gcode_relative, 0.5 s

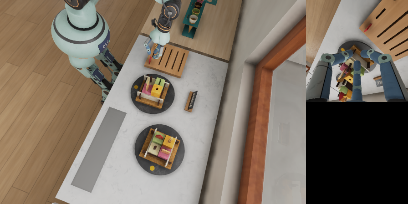R 401 -85 982, -16 -21 -96, 96 18 -20, 22, tips 0 -19 147, 16 9 146, -17 10 147. Base. Camera 556 -676 1734, -8 40 -91, 94 34 7

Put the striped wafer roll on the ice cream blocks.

G91 G1 X-20.6 Y112.5 Z-26.0 A9.6 B-8.7 C-33.7 S21.9
